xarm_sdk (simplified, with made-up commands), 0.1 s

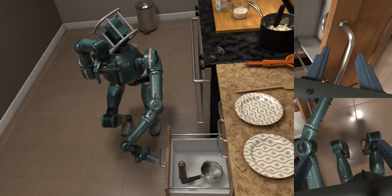R 414 45 964, 0 0 -100, 0 -100 0, 110. L 559 232 447, 1 78 -63, 9 -63 -77, 44. Camera 1474 470 1830, -72 -17 -68, -9 98 -15
right.set_servo_cartesian([413.8, 45.1, 964.4, -179.9, 0.0, 0.0])
right.set_gripper_position(850)
left.set_servo_cartesian([558.9, 231.8, 447.0, -129.1, -4.5, 2.8])
left.set_gripper_position(340)

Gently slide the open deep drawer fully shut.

right.set_servo_cartesian([413.8, 45.2, 964.4, -179.9, 0.0, 0.0])
left.set_servo_cartesian([549.3, 231.7, 430.3, -124.8, -2.8, -1.0])
